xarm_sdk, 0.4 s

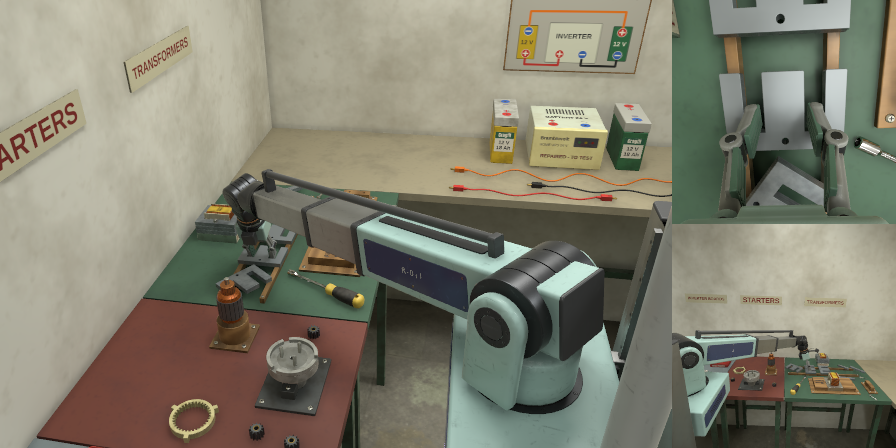R 639 -555 36, 0 -34 -94, -100 0 0, 44. Base. Camera 167 666 890, 19 -84 -51, -98 -20 -3
arm.set_servo_cartesian([638.6, -554.6, 35.9, -180.0, -19.7, -90.1])
arm.set_gripper_position(392)
base.move(0.0, 0.0, 0.0)

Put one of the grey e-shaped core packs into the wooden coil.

arm.set_servo_cartesian([638.6, -554.8, 33.8, -180.0, -19.7, -89.8])
arm.set_gripper_position(37)
